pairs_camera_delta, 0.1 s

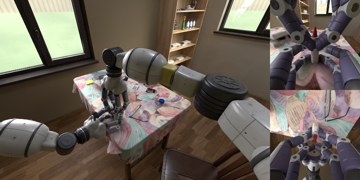R -130 121 778, -7 86 50, 80 35 -49, 22, tips 28 -22 234, 29 25 234, -29 9 233, -29 -9 233. L -117 172 830, 63 -26 73, 76 37 -53, 25, tips 29 25 233, 29 -26 233, -29 -25 233, -29 25 233. Camera 660, 0 -82 -57

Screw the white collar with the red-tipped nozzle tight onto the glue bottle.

R: position x=-1 y=-1 z=+0 rotation rx=+0.0 ry=+2.2 rz=+1.5 grip=-15 thumb thumb_x=+1 thumb_y=+28 thumb_z=-13 index index_x=+0 index_y=-40 index_z=-19 middle middle_x=+0 middle_y=-38 middle_z=-22 ring ring_x=+0 ring_y=+39 ring_z=-23 | L: position x=+0 y=+0 z=+1 rotation rx=-0.1 ry=-0.6 rz=-0.4 grip=-15 thumb thumb_x=+0 thumb_y=-25 thumb_z=-11 index index_x=+1 index_y=+41 index_z=-20 middle middle_x=+0 middle_y=+39 middle_z=-19 ring ring_x=+1 ring_y=-34 ring_z=-15
